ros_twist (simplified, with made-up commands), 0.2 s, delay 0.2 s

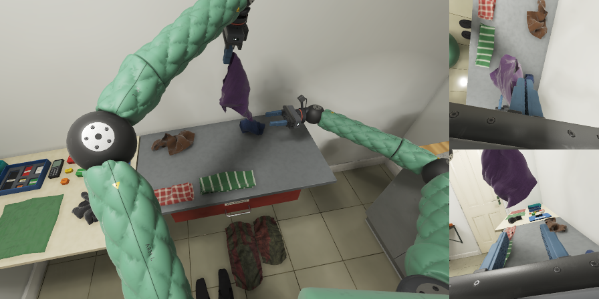R 837 -213 953, 11 99 9, 99 -11 0, 53. L 842 -35 1269, 20 18 -96, 97 -16 17, 2. Base. Camera 145 148 1645, 64 -13 -75, -28 -96 -7

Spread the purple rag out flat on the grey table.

right_twist: {linear: {x: -0.010, y: 0.018, z: 0.010}, angular: {x: 0.02, y: -0.43, z: -0.15}}
right_gripper: {position: 0.053}
left_twist: {linear: {x: -0.018, y: -0.005, z: 0.001}, angular: {x: 0.00, y: 0.01, z: 0.26}}
left_gripper: {position: 0.000}
cmd_vel: {linear: {x: 0.000, y: 0.000}, angular: {z: 0.00}}
